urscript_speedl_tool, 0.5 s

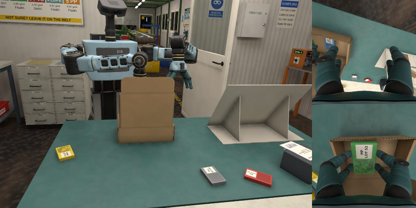R -66 361 964, -1 100 2, 99 1 13, 49, tips 19 -33 130, 19 33 131, -19 33 131, -19 -33 131. L 125 289 1077, 5 99 -13, 92 0 40, 112, tips 19 66 131, 19 -66 131, -19 -66 131, -19 66 131. Base. Camera 1347, 1 34 94, 100 -4 0

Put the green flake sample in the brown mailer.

speedl(in_tool([-0.033, 0.021, 0.134, 0.00, 0.00, 0.00]), a=5) # right
rq_move(176) # right
set_thumb([0.000, 0.000, 0.000]) # right
set_index([0.000, 0.000, 0.000]) # right
set_middle([0.000, 0.000, 0.000]) # right
set_ring([0.000, 0.000, 0.000]) # right
speedl(in_tool([0.000, 0.000, 0.000, 0.00, 0.00, 0.00]), a=5) # left
rq_move(0) # left
set_thumb([0.000, 0.000, 0.000]) # left
set_index([0.000, 0.000, 0.000]) # left
set_middle([0.000, 0.000, 0.000]) # left
set_ring([0.000, 0.000, 0.000]) # left
set_base([0.000, 0.000, 0.000])
